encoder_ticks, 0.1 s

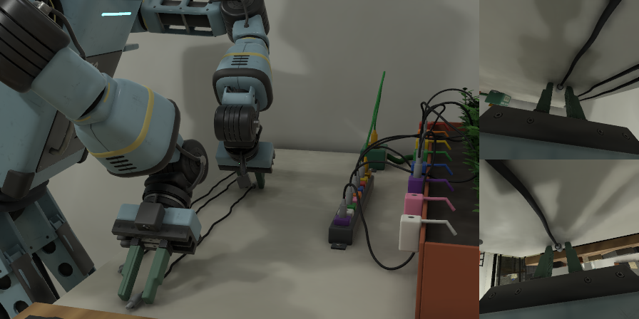R joints 112 65 -130 117 50 -99 -18, 342 -502 15, -9 -74 -67, 99 -13 0, 24. L joints 116 -7 -130 88 92 -94 -2, 416 94 16, 7 68 -73, -99 11 0, 24. Torso joints 435. Base. Camera 606 -1312 386, -15 96 -22, 99 15 0
3319,2785,565,3377,2619,918,1842,24,3363,1971,572,3055,3092,984,2020,24,435,0,0,2048

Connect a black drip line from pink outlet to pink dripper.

3319,2786,565,3376,2619,923,1840,24,3361,1970,571,3054,3091,986,2021,24,434,0,0,2048
